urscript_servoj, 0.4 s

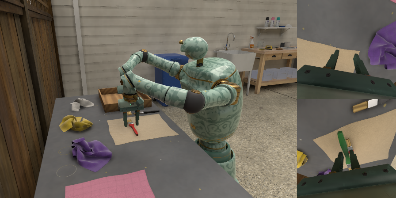R joints -45 143 62 100 140 -69 -12, 559 -117 102, 4 34 -94, -99 13 0, 20. L joints 114 31 -84 81 138 -124 4, 609 173 121, 0 0 -100, 100 -1 0, 44. Torso joints 165. Base. Camera 821 1055 563, -30 -89 -33, -95 32 0
servoj([-0.7779, 2.5033, 1.0849, 1.7513, 2.4432, -1.2082, -0.2024]) # right
rq_move(210) # right
servoj([1.9956, 0.5394, -1.4732, 1.4206, 2.4000, -2.1575, 0.0659]) # left
rq_move(152) # left
set_torso([0.165])
set_base([0.000, 0.000, 0.0000])

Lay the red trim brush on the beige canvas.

servoj([-1.1466, 2.5609, 1.5005, 1.7024, 2.2246, -1.4527, -0.0072]) # right
rq_move(223) # right
servoj([1.9942, 0.5408, -1.4722, 1.4230, 2.3990, -2.1574, 0.0667]) # left
set_torso([0.166])
set_base([0.000, 0.000, 0.0004])
